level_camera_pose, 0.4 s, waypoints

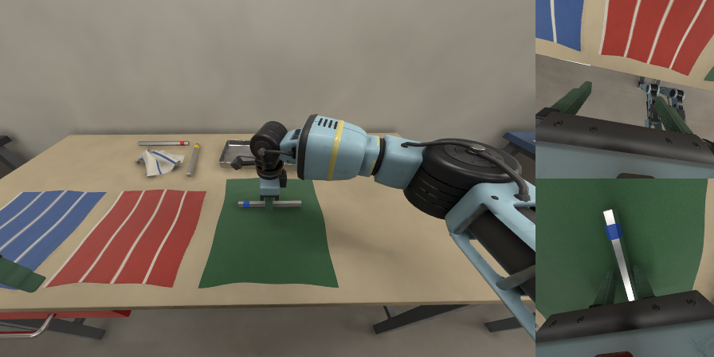R 3 417 342, -1 100 0, -1 0 100, 31. L -403 287 86, 1 100 0, 100 -1 0, 110. Base. Head 0 43. Camera 1287, 0 68 73, 100 0 0
R501604335499600500499500600031 L399572272501600500600499500110 B500500500 E500500

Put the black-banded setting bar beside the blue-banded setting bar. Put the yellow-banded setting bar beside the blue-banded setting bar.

R502592336499600501501499600050 L403573279500600500600500502055 E500501
